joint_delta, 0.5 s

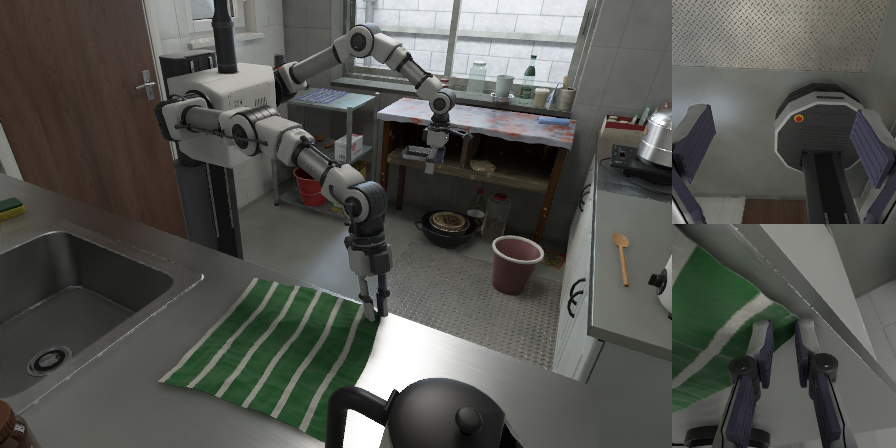R joints 103 15 31 -12 -55 -153, 786 -454 19, 24 -18 -95, 60 80 0, 17. L joints 123 0 68 0 -54 0, 680 248 46, 0 0 -100, 0 -100 0, 96. Torso joints 643. Camera 1020 -1051 582, -41 76 -50, 88 48 1

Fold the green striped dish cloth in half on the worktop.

R516509537493518498483 L500500499500499500500
